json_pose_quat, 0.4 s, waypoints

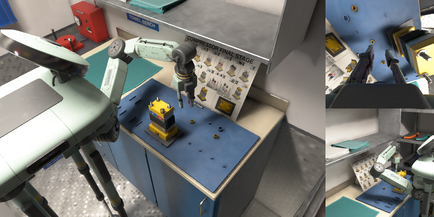R 541 -183 164, 0 0 -100, -90 44 0, 30. Base. Camera -50 -705 912, 47 54 -70, 69 -72 -9
{"arm": {"position": [0.541, -0.183, 0.164], "rotation": [0.001, -0.527, 0.850, 0.001], "gripper": 0.030}, "base": [0.000, 0.000, 0.000]}

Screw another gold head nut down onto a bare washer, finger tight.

{"arm": {"position": [0.562, -0.189, 0.117], "rotation": [0.000, -0.737, 0.676, 0.002]}}
